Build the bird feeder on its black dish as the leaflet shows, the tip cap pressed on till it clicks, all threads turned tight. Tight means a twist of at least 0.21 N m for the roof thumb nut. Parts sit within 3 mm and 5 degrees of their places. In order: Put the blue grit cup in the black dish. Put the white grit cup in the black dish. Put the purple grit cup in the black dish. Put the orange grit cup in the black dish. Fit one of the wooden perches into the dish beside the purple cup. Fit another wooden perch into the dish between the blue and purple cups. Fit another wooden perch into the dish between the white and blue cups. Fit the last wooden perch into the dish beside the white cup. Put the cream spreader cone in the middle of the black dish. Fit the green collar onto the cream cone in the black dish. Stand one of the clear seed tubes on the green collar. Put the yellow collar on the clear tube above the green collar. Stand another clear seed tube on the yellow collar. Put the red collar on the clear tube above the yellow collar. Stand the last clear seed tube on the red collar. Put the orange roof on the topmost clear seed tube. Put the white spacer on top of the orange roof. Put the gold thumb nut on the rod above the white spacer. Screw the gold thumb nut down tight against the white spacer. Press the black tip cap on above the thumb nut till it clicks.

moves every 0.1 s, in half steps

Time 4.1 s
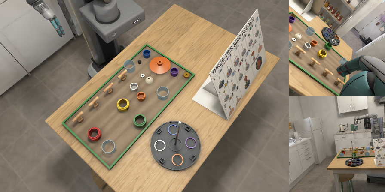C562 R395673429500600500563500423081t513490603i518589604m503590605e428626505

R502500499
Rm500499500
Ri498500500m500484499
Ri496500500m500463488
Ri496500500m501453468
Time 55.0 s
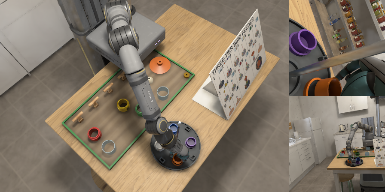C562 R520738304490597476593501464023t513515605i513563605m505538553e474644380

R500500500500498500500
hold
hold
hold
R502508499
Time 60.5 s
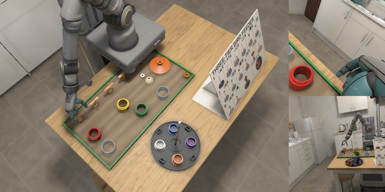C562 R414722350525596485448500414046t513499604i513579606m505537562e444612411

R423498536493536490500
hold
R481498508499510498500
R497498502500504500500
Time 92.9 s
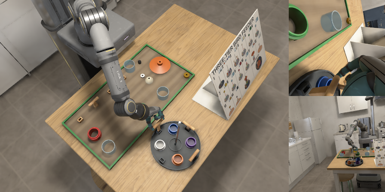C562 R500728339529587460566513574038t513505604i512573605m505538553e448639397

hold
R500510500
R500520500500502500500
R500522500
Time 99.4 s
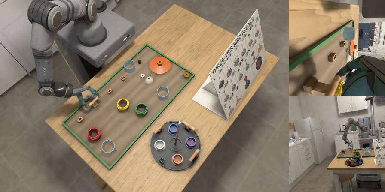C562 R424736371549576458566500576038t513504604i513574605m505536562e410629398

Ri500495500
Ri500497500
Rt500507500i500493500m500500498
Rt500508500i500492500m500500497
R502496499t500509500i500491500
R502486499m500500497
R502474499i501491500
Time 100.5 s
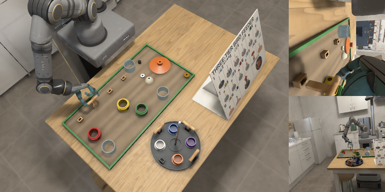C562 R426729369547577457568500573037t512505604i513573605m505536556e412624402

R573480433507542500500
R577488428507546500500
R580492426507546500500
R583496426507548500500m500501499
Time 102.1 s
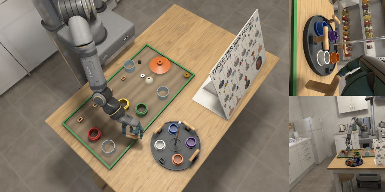C562 R476727324497586448597491479038t513505604i513573605m505538553e436628399

R586502431504548495500
R588502430504548495500
R589502432503548493500
R589502432503546493500
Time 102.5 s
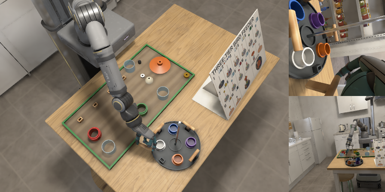C562 R489728313486587453588490454038t513505604i513573605m505538553e447636398

R589500432502546492500
R575500443501538494500
R551500465499524496500
R526498485499512498500
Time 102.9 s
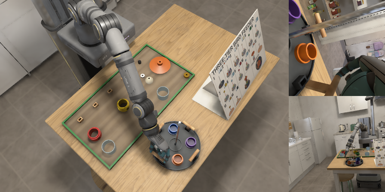C562 R501728304479589459576488436038t513505604i513573605m505538553e459648398

R508498494
hold
hold
R500512500
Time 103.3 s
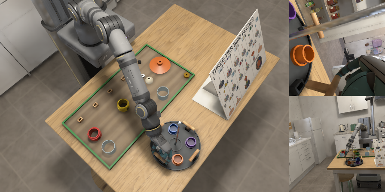C562 R502728303479589459574487434038t513505604i513573605m505538553e460650399

R498522501
R498524501499500498500
R497518499
R497510499
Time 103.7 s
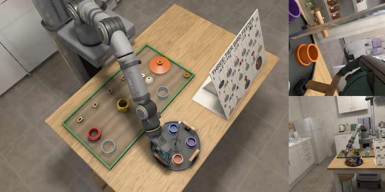C562 R502731303479589458574486434038t513505604i513573605m505538553e461652399

hold
R498502497
R496502498499500503500
R498504504492500513500
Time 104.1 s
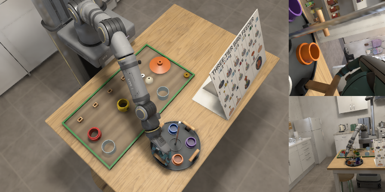C562 R501732303479588458574486434037t513505604i513573605m505538553e461653399

R505504511484500526500
R518504512482500537500
R526506509488500542500
R522510504494500533500
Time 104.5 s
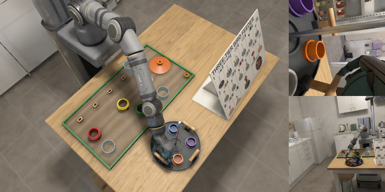C562 R503733304466581452576494435037t513506604i513574605m505538553e469658405

R513514501
R506518501
R502516499
R500512500
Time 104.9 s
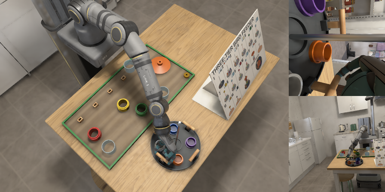C562 R504735304459577451576500435037t513506604i513574605m505538553e471662405

hold
hold
hold
R499500498t501506500i500493500
Rt500502500i500498500
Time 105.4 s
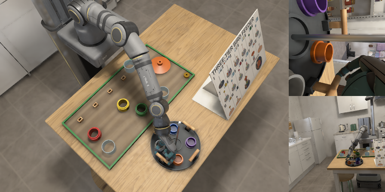C562 R504736304459577451576500435037t512506604i513574605m505538553e471663405

Rt500499500i500501500
Rt500499500i500501500
R500498500t500498500i500502500
R500496500t500498500i500502500
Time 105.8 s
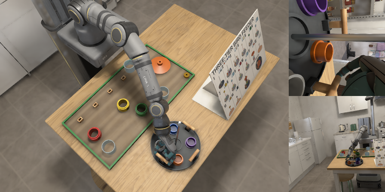C562 R504736304459577451576500435040t512504604i512576605m505538553e471663405

R500482500t500495500i500504500m500500501
R497466502500498500500m500499505
R485454517500484500500m500500505
R475450534500472500500t501499500m500500505
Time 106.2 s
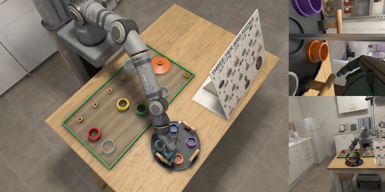C562 R504732305460577450577500437046t512499604i512579605m505537557e471659406

R478464535500472500500m500500505
R485480525
hold
Rm500500501
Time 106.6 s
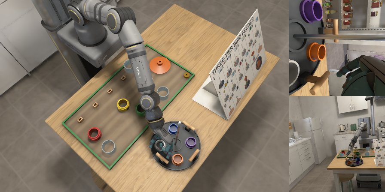C562 R501728309466577445585499447047t513499604i512579605m505537562e469648408

hold
R500498500
hold
R500498500
hold
R500498500
hold
R500498500
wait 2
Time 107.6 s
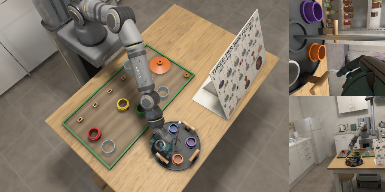C562 R501728309466577446585500447047t513499604i512579605m505537562e469648408

R484490523500486500500t500505500i500494500
R470484548500470500500
R459480572500456500500t500505500i500494500
R459482582500450500500t500505500i500495500
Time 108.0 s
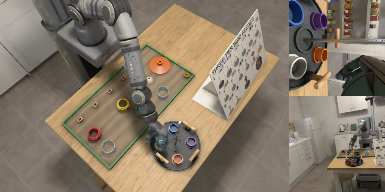C562 R497725316475576440592499460038t513504604i512573605m505537562e467640410

R460484586502450499500t500505500
R462486587503450501500t500504500
R465490590503450501500i500496500
R467492590503448501500t500510500i501488500m500500498
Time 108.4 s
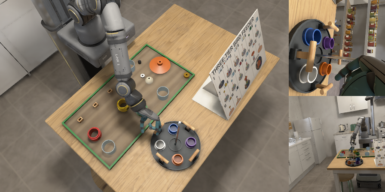C562 R492723329492576436599500487031t513508604i512568605m505537562e459629412

R469494589502448499500t500501500i500498500m500500501
R472496590502448499500i500504500m500500501
R474498589502450499500
R476500589503450501500
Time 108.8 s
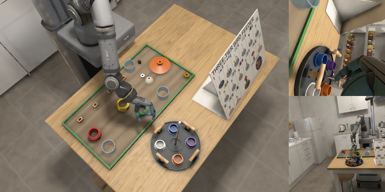C562 R488722344510576436599500515031t513510604i513569605m505537563e452623414

R479500590501450502500
R479502590501448502500
R484502589500448500500
R485506588502448499500
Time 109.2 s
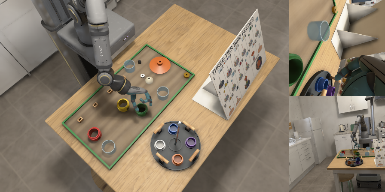C562 R485722358527576441591500541031t513509604i513570605m505537563e449619415

R490506587502450499500
R491508589503450501500
R495510588501448502500
R498510589501448502500e508500504
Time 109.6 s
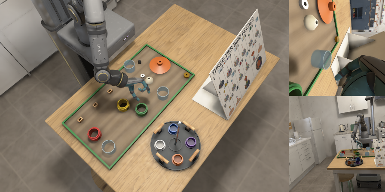C562 R484723372542576451576500565031t513509604i513570605m505537563e447618416

R502512588500448500500e512504504
R504514587502450499500
R507516585502450499500
R509518584501450502500
